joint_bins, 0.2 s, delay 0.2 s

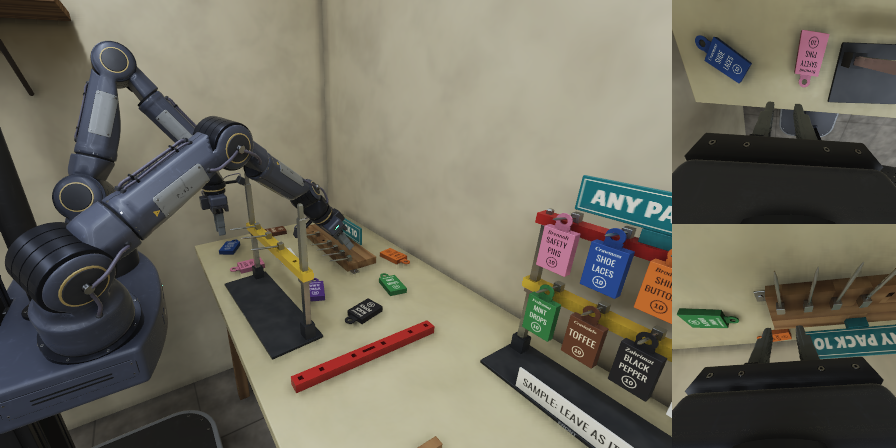R joints -27 72 -11 61 -47 28 59, 703 30 89, 59 0 -81, 0 100 0, 34. L joints -11 22 -17 122 -23 37 14, 371 241 133, 0 0 -100, 0 -100 0, 28. Torso joints 511. Base. Camera 201 -821 559, 45 81 -38, 87 -49 -2

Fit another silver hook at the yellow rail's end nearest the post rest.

129 128 128 129 128 127 128 79 127 128 128 128 128 128 129 65 128 128 128 128
